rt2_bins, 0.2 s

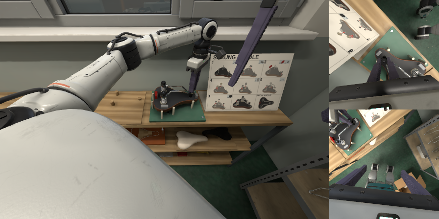R 372 10 352, 0 0 -100, 0 -100 0, 128. L 590 265 124, 0 0 -100, -100 -8 0, 22. Base. Camera 130 53 471, 51 46 -73, 67 -75 0

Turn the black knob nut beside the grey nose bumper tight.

0 128 128 128 128 128 128 0 128 128 128 128 128 104 181 128 128 128
